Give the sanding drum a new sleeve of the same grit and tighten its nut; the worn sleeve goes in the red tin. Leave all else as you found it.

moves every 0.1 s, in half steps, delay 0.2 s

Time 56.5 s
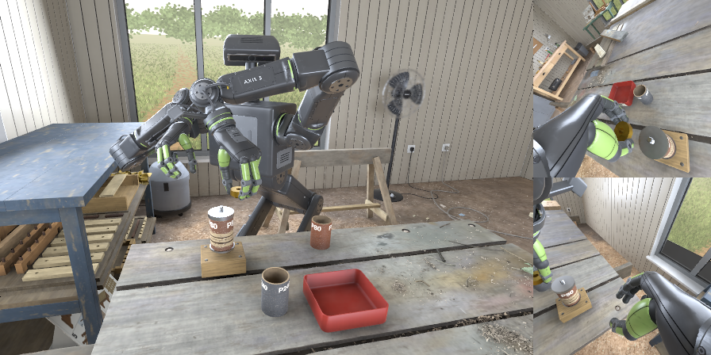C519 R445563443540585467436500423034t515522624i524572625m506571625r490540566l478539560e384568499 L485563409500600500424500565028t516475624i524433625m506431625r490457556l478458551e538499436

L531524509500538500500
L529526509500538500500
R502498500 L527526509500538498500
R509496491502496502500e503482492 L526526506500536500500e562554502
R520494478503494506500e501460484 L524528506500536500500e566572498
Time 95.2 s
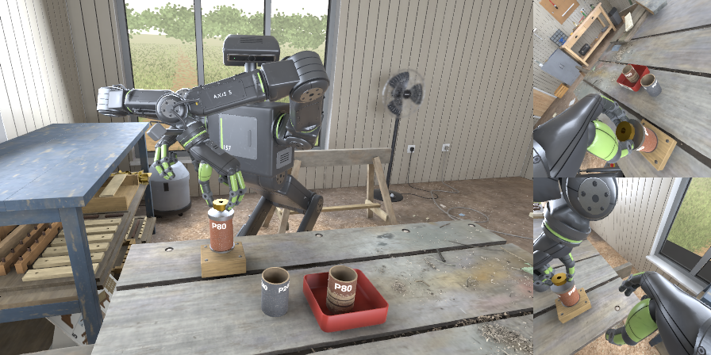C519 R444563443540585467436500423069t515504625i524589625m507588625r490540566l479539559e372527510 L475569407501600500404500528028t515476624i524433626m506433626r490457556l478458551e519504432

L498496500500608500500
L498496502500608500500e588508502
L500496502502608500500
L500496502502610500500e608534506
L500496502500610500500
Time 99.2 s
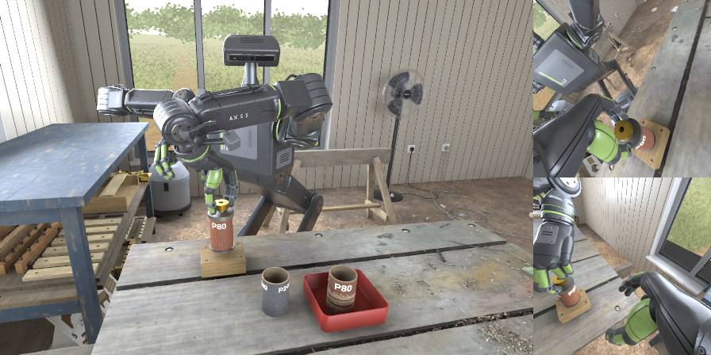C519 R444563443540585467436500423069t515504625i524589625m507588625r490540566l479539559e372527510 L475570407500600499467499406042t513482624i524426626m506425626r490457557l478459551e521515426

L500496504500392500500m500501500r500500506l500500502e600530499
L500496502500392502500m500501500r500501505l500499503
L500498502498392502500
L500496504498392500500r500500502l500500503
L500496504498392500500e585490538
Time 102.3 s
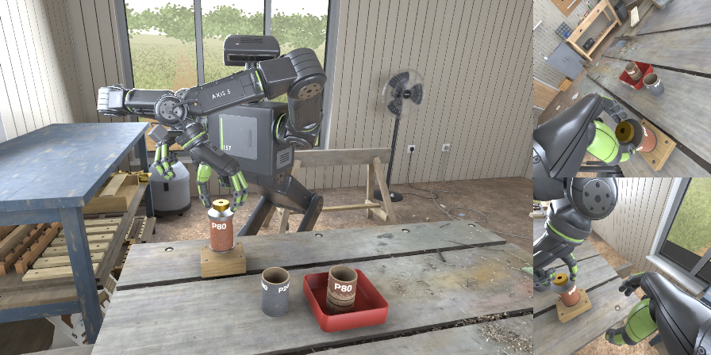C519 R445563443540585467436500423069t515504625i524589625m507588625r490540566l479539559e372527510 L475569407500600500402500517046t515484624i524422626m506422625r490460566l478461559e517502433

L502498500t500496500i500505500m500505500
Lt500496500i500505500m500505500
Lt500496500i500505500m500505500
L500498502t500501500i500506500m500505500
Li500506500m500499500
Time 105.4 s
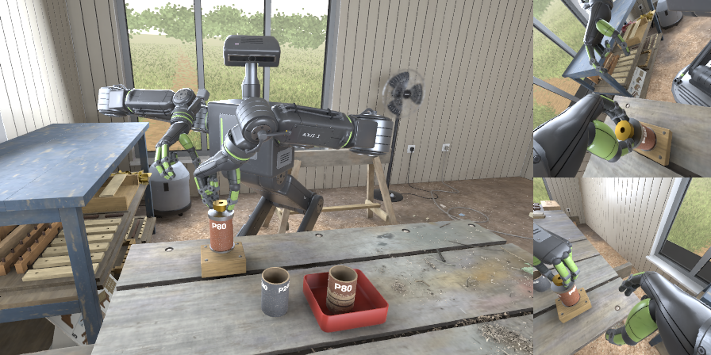C519 R445563443540585467436500423069t515504625i524589625m507588625r490540566l479539559e372527510 L475570407500600499579499438028t516475624i525432626m507431625r490458556l478458551e555534425

L498498502500592498500e411490488
L498498502502578498500
L498500502500570498500e439460504
L498500504500570496500e440420518
L500498502500572496500e435408528
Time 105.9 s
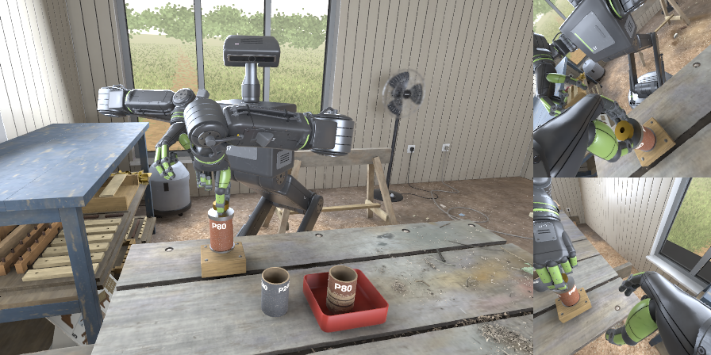C519 R445563443540585467436500423069t515504625i524589625m507588625r490540566l479539559e372527510 L475570407499600500502500400028t515475624i525433625m507431625r490457556l478458551e533533420

L500498502500574498500e437418532
L500498502500572500500e447440529
L500498502502566498500e462464523
L500498502502544498500
hold
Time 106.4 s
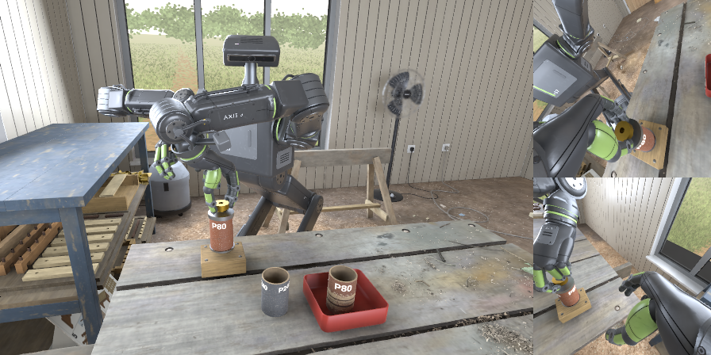C519 R444563443540585467436500423069t515504625i524589625m507588625r490540566l479539559e372527510 L475570407500600500441500420028t514475624i524433625m507431625r490457556l478458551e518514427

hold
L500498502498494500500t501487497i498507498m500508498
L500498502498486500500t500495499i499503499m500503499
L500498502500468500500t500501500i500499500m500499500
L500498502500446500500t500503500i500497500m500497500e521522486
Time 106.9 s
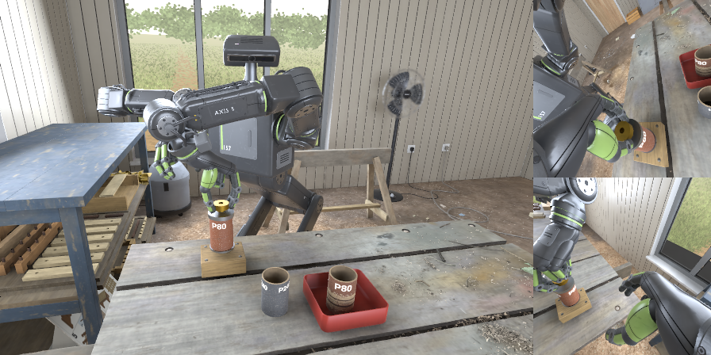C519 R445563443540585467436500423069t515504625i524589625m507588625r490540566l479539559e372527510 L475570407501600500427501431028t514475624i524433625m507431625r490457556l478458551e515512428

L500498504498422500500t501505500i500495500m500495500
L500500502498402500500t501508500i500491500m500492500r500501504l500500502e562532482
L502498502500394500500t501506500i500492500m500494500l501502505e584536486
L502498502500392500500t501503500i500495500m500497500r500503504l500501503e593532493
L500498504498392500500i499499500r500501505l501502505e600532499
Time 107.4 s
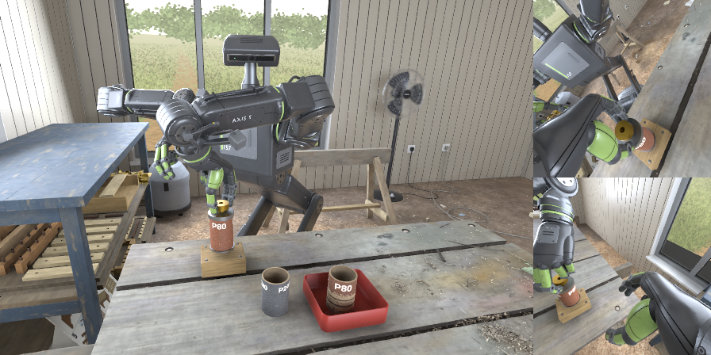C519 R444563443540585467436500423069t515504625i524589625m507588625r490540566l479539559e372527510 L474570407501600500477500403039t514481624i524427625m507426625r490458557l478458551e524517425

L500496502498392500500r500501505
L502496502498392502500l501501504
L500496502498392502500r500500502l500500502
L500496502498392500500r500500501e585490538
L500496502498394500500r500500501l500500501
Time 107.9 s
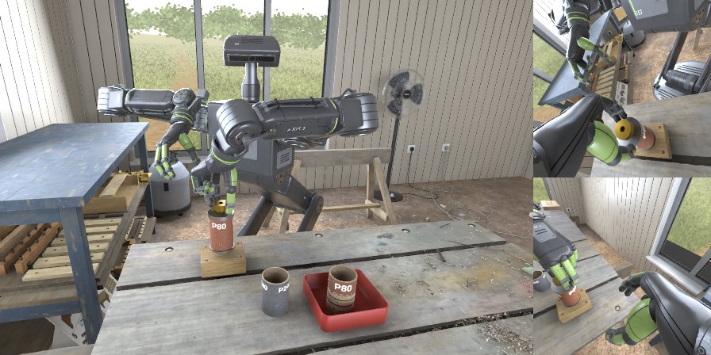C519 R445563443540585467436500423069t515504625i524589625m507588625r490540566l479539559e372527511 L475570407501600500570499429046t515484624i523423625m507422625r490460565l479461558e551523426

L498496504498404502500e553478537
L498496504498412502500
L500496504500418500500e517460530
L500496504500422500500e506462523
L498496502500424500500e497480508
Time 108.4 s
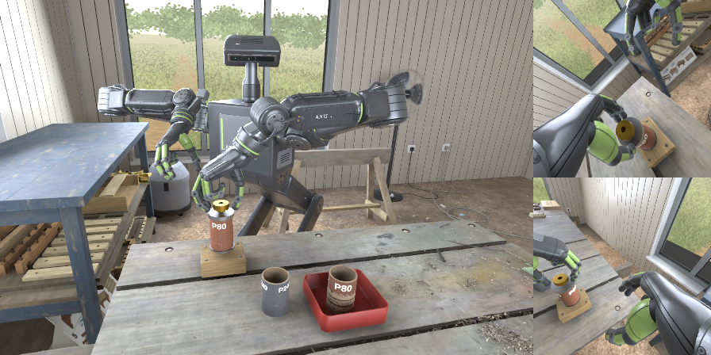C519 R445563443540585467436500423069t515504625i524589625m507588625r490540566l479539559e372527511 L475570407501600500599499514046t515484624i523423625m507422625r490460566l479461560e567518436

L498498502498422500500e489496493
L498498502498418500500e476504482
L498496502498412500500e458498476
L498496502500404500500
L498496502500396500500
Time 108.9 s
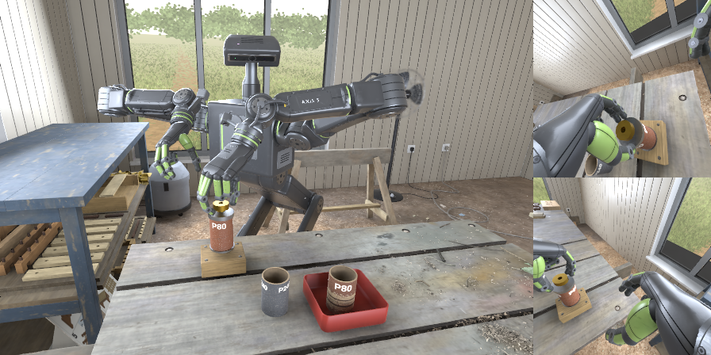C519 R445563443540585467436500423069t515504625i524589625m507588625r490540566l479539559e372527510 L475570407501600500564499576046t515484624i523423625m507422625r490460566l479461560e565514437

L498498500498392500500
L498498502498392500500e390456494
L500498502500390500500
L502498502500390498500e398480501
L502500502500390498500e405484507
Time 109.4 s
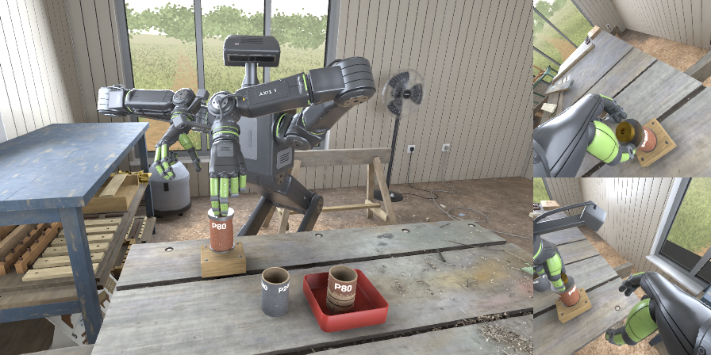C519 R445563443540585467436500423069t515504625i524589625m507588625r490540566l479539559e372527510 L475570407500600500475500597046t515484624i523423625m507422625r490460566l479461560e543505433

L500498504498394498500
L500498502498410500500
L500500502500430500500
L502498500500460500500
L502498502500486500500e490498501
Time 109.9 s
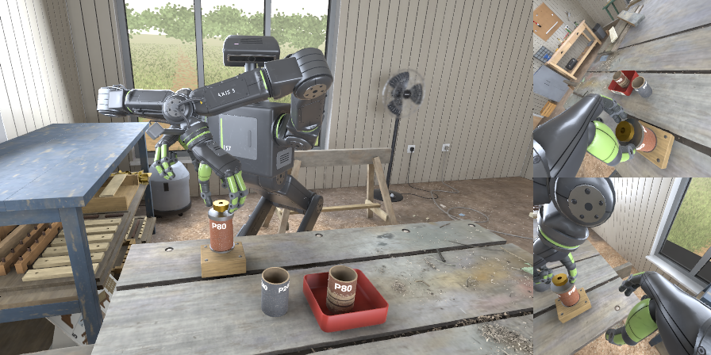C519 R444563443540585467436500423069t515504625i524589625m507588625r490540566l479539559e372527510 L474570407500600500406500535046t515484624i523423625m507422625r490460566l479461560e520502433

hold
hold
Lt500495500i500505500m499505500
hold
Li500505500m500505500
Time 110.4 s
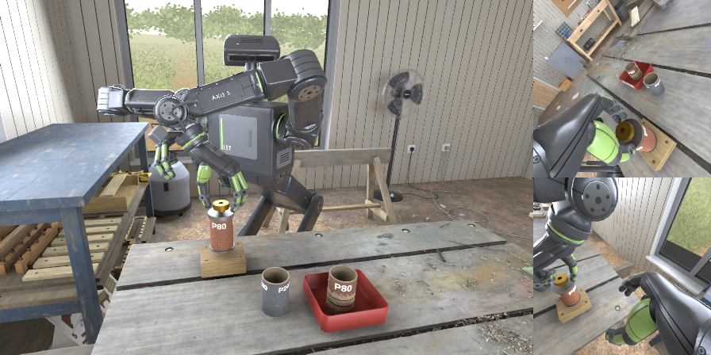C519 R445563443540585467436500423069t515504625i524589625m507588625r490540566l479539559e372527510 L475570407500600500401500517046t515484624i523423625m507422625r490460566l479461560e518503433

Lt500496500i500505500m500505500
Li500505500m500505500
Lt500496500i500505500m500505500
Lt500499500i500505500m500505500
Lt500497499i500502499m500502499
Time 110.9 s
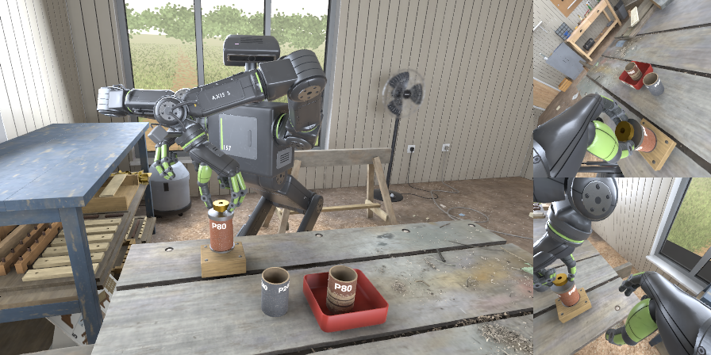C519 R445563443540585467436500423069t515504625i524589625m507588625r490540566l479539559e372527510 L475570407500600500402500517033t515478624i523430625m506430625r490460566l479461560e518503433

Lt501490498i500504499m500504498r500500498l500500498
Lt501483496i499506498m500506497r500500497l501500497
L500498502500508500500t501483496i499507498m500507497
L500496500500544500500t501483496i499509498m500509497r500500497l501499497
L502496500500582500500r500500497
L500496502500600502500l500500498e564486506
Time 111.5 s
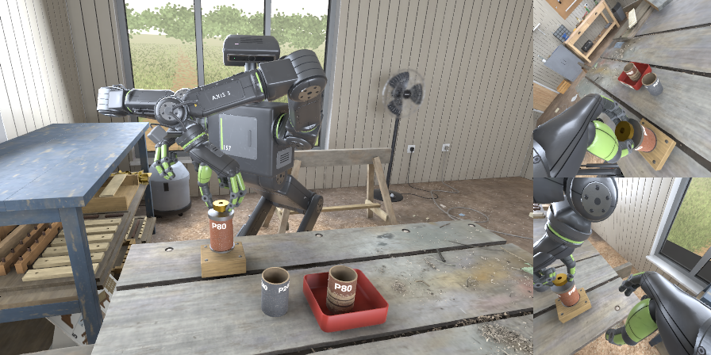C519 R444563443540585467436500423069t515504625i524589625m507588625r490540566l479539559e372527510 L475570407500600500403500524028t515476624i524432625m506432625r490460563l479461557e518503433

L500496502500604502500t502483496r500500497l500500498
L500496502500606500500
L500496502500606500500t501483496r500499497l500499498e594516503
L500496502500606500500
L500496502500604500500
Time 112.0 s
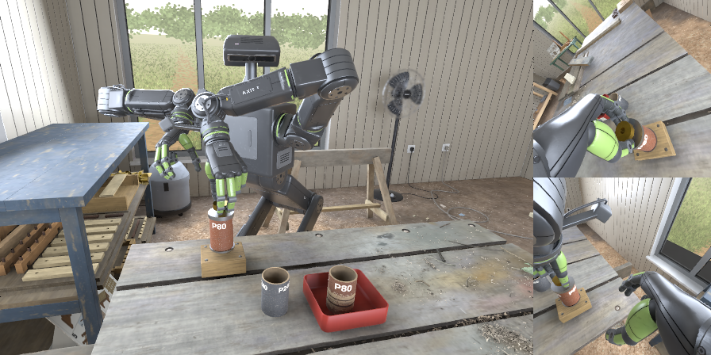C519 R445563443540585467436500423069t515504625i524589625m507588625r490540566l479539559e372527510 L475570407500600500462500592028t516476624i524433625m506433625r490460559l479460554e536502433

L500496502502604500500r500499498l500499498e600554507
L500496502502604500500
L500496502500598500500
L500496502500590500500r500498499
L500496502500586500500
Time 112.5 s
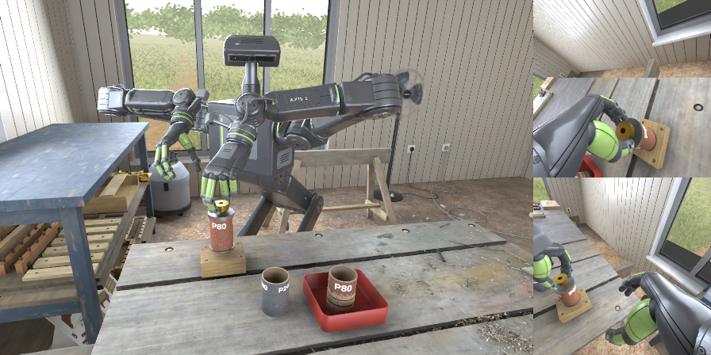C519 R445563443540585467436500423069t515504625i524589625m507588625r490540566l479539559e372527511 L474570407501600501555499583028t516476624i524433625m506433625r490458556l478458551e562514435

L500498500502586502500e517552492
L500498500502586500500e504558482
L500498500502590500500e481558472
L500498502502594500500
L500500502502600500500t497484496m500507498
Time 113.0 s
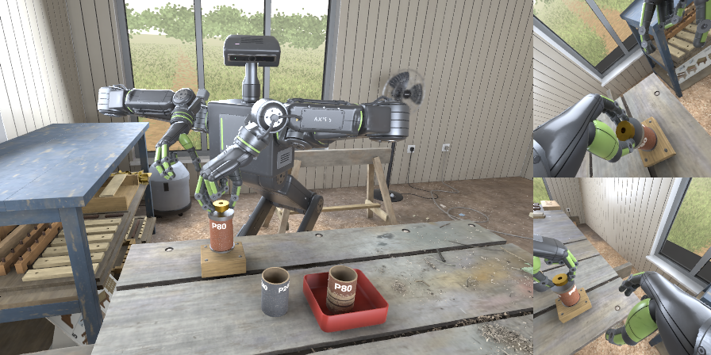C519 R445563443540585467436500423069t515504625i524589625m507588625r490540566l479539559e372527511 L474570407501600499598500517028t518476624i524432625m506433625r490457556l478458551e569528433

L500500502502604498500
L500500502504606498500
L500500502504608498500e405500467
L500500502502608498500e402492475
L500500502502606498500
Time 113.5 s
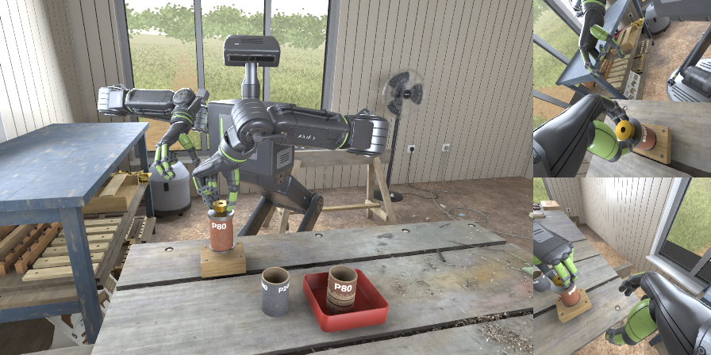C519 R445563443540585467436500423069t515504625i524589625m507588625r490540566l479539559e372527510 L475570407500600499579500438028t517475624i524432626m507432626r490457556l478458551e555534425

L500500502502594498500i498510497m499510496e411492488
L500500502500580496500
L500500504500574496500e437460506
L500500504500574498500e438422518
L500498502500574498500e435412528
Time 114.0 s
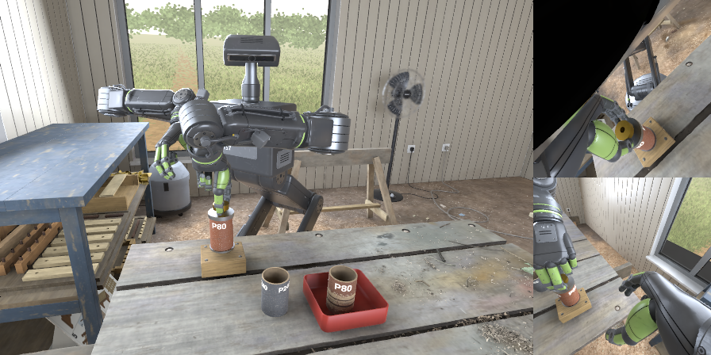C519 R445563443540585467436500423069t515504625i524589625m507588625r490540566l479539559e372527510 L475570407499600500495500400028t516475624i524432625m506432625r490457556l478458551e532532420

L500498502500574496500e437428530
L500498502500572496500e447444529
L502498502500564498500e462462521
L502498502502538498500
Lm501509498
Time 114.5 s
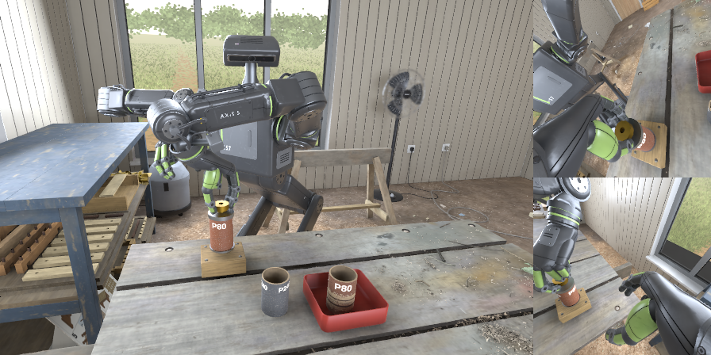C519 R444563443540585467436500423069t515504625i524589625m507588625r490540566l479539559e372527510 L475570407500600500439500421028t515475624i524432625m506432625r490457556l478458551e518514427

hold
hold
L500498502498494500500t500489498i499506499m500506498
L500498502498486500500t500497499i500502499m500502499
L500498502500468500500t500501500i500499500m500499500
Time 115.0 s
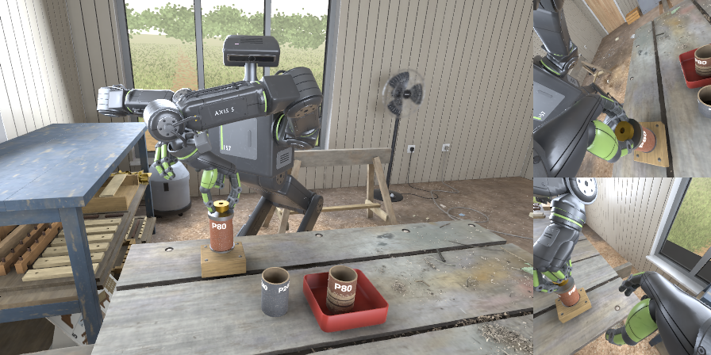C519 R444563443540585467436500423069t515504625i524589625m507588625r490540566l479539559e372527510 L475570407500600501427501432028t514476624i524433625m507432626r490457556l478458551e515512428

L500498502500448500500t501503500i500497500m499497500e521524486
L500498502498422500500t501505500i500494500m499494500
L502500502498402500500t501508500i499491500m500491499r500501502l500501501e562530482
L502498502500394500500t501505500i499493500m500494499r500502506l501502505e580536483
L502498502500392500500i500497500m500497500r500502504l500502504e595532493
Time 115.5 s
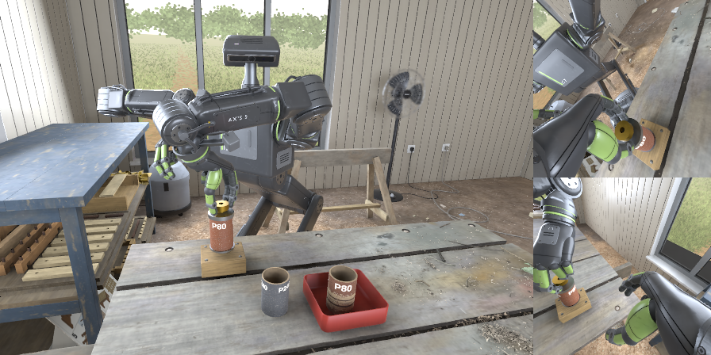C519 R444563443540585467436500423069t515504625i524589625m507588625r490540566l479539559e372527510 L474570407501600499467500405037t514480624i524428625m506427626r490457556l478458551e520515426

L500498502498392500500r500502507l501502504e602530501
L500496504498392500500l501502503
L500496504498392502500r500500504
L500496502498392502500r500500502l500500502
L500496502498392502500e589494538
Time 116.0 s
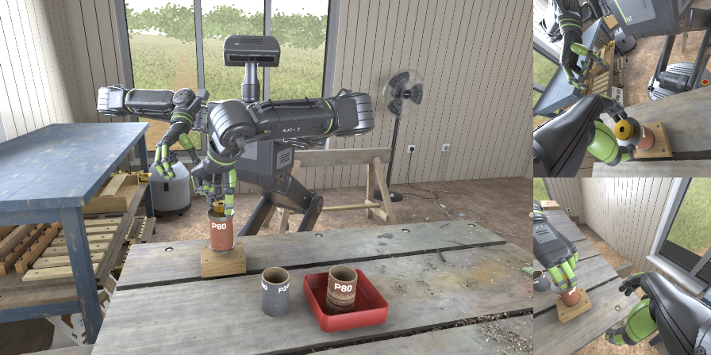C519 R445563443540585467436500423069t515504625i524589625m507588625r490540566l479539559e372527511 L475570407501600500562499422046t515484624i524423625m506422625r491460564l479462557e545523425

L500496502498394500500
L498496504498404500500l500499501e553478537
L498496504498412502500
L498496504500418502500e518464528
L500496502500422500500
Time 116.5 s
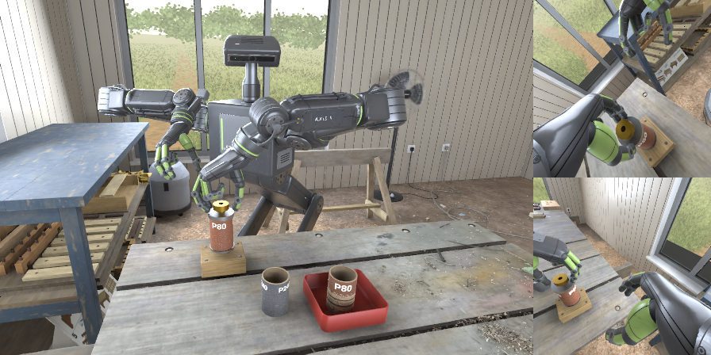C519 R445563443540585467436500423069t515504625i524589625m507588625r490540566l479539559e372527511 L475570407501600500600499505046t515484624i524423625m506422625r491460566l479461559e566520434

L500496502500424500500e497480508
L498498504500422500500e489502491
L498500502500416500500e476508480
L498496500498412500500e456500474
L498496502498404500500
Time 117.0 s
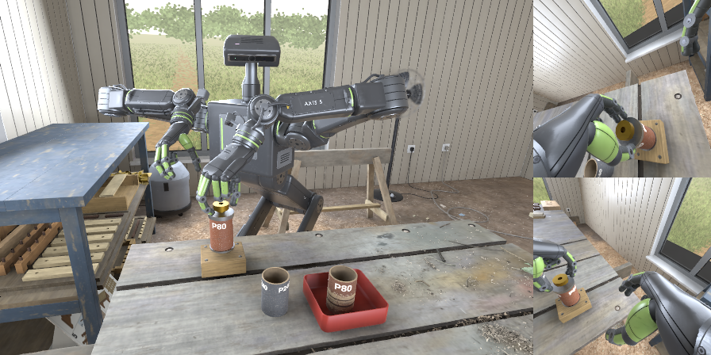C519 R445563443540585467436500423069t515504625i524589625m507588625r490540566l479539559e372527511 L475570407501600501570499571046t515484624i524423625m506422625r491460566l479461559e567514437

L498496502498396500500
L498496502498392500500
L498498502500392500500e390456494
L500500502500392498500
L502498502500390498500e397476502
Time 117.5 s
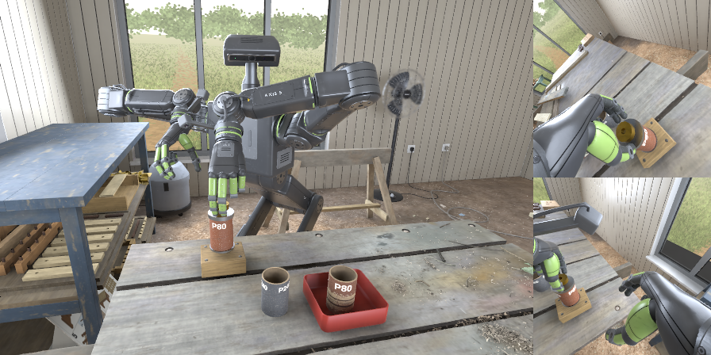C519 R445563443540585467436500423069t515504625i524589625m507588625r490540566l479539559e372527510 L475570407500600500485500599046t515484624i524423625m506422625r491460566l479461559e548508432

L502498504500390498500e407484507
L500498504498394500500
L500498502498410500500
L502500500500430500500
L502500502500460500500e478504500
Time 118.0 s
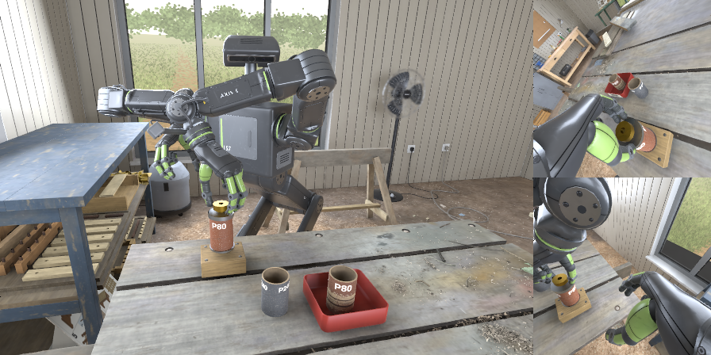C519 R444563443540585467436500423069t515504625i524589625m507588625r490540566l479539559e372527510 L475570407500600500409500541046t515484624i524423625m506422625r491460566l479461559e523503432

hold
L500496502
hold
L500498500500500500500
hold
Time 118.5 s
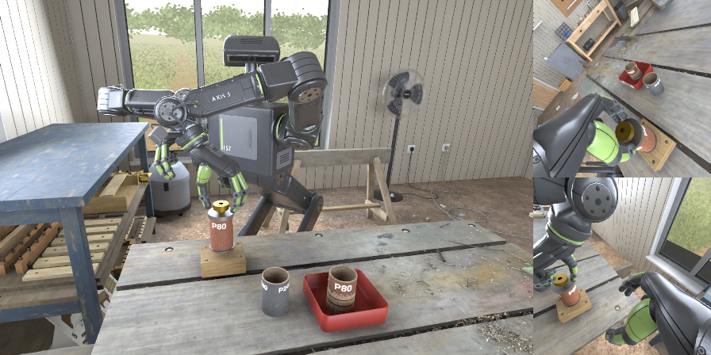C519 R445563443540585467436500423069t515504625i524589625m507588625r490540566l479539559e372527511 L475570407500600500402500518046t515484624i524423625m506422625r491460566l479461559e518504432

L502498502t500495500i500505500m500505500
hold
Li500505500m500505500
Lt500496500i500504500m500505500
Lt500496500i500504500m500505500
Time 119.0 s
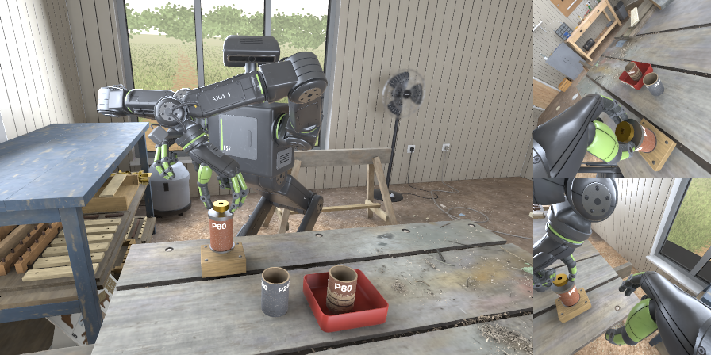C519 R445563443540585467436500423069t515504625i524589625m507588625r490540566l479539559e372527511 L475570407500600500402500517038t515480624i524427625m506427625r491460566l479461559e518504432

Li500504500m500505500
Lt500501500i500504500m500505500
Li500504500m500501500
Lt500496499i499501500m500502499
Lt501488498i499503499m500504498r499499498l500500499
Lt501483496i499505498m500507497r500500497l501500497
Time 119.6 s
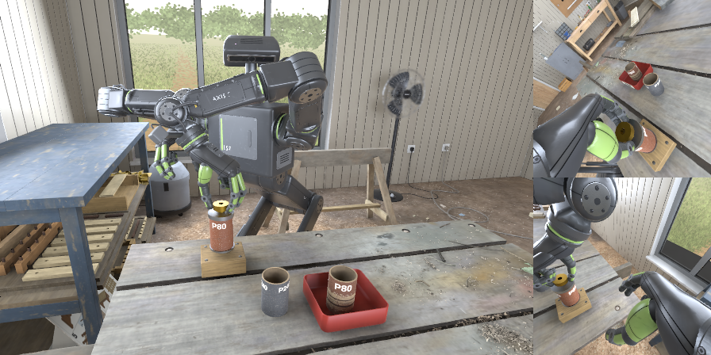C519 R445563443540585467436500423069t515504625i524589625m507588625r490540566l479539559e372527511 L475570407500600500402500517031t515479624i524433625m506432626r491460566l479461559e518504432

Lt501487498i499504499m500505498r500500497
L502498502500524500500i499505499m500506498r500500497
L500498502500566500500t501488498r500500497l501500498
L500496502500594500500t500487497i499506499r500500497l500500498
L500496502502604500500m500507498r500500497l500500498e568490504
L500496500502606500500t500486497i499507498r500500497l500500498
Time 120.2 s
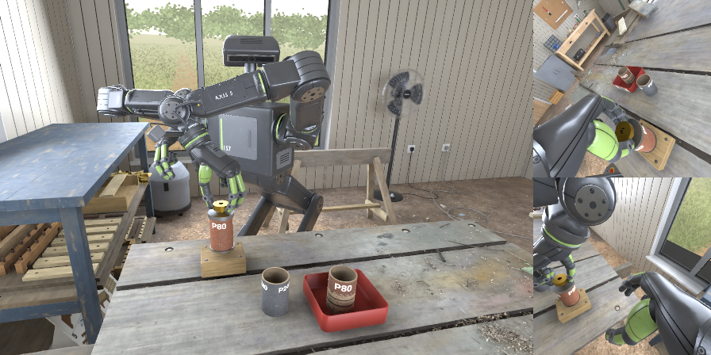C519 R444563443540585467436500423069t515504625i524589625m507588625r490540566l479539559e372527511 L475570407500600500408500539029t516476624i523433625m506433625r490460561l479461556e521503432

L500496502500604502500t500484496i499508498m500508497l500499498
L500496502500604502500t500483496r500499498l500499498e600522503
L500496502500604500500t499483496
L500496502500606500500m500508497l500499499
L500496502500606500500r499499499e597556511
